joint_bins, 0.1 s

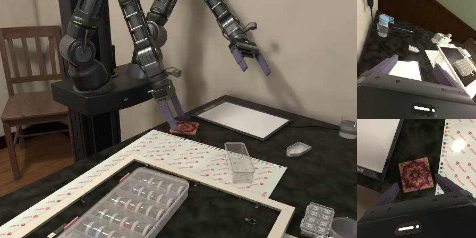R joints -76 38 -56 140 86 14 94, 412 -29 33, 34 20 -92, 50 -86 0, 110. L joints 17 6 -4 126 85 29 67, 577 235 202, 75 -43 -50, -33 -90 28, 110. Torso joints 476. Camera 1194 -916 567, -60 69 -41, 75 66 0

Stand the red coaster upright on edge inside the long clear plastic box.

130 128 130 128 133 127 122 255 128 128 128 128 128 128 128 255 128
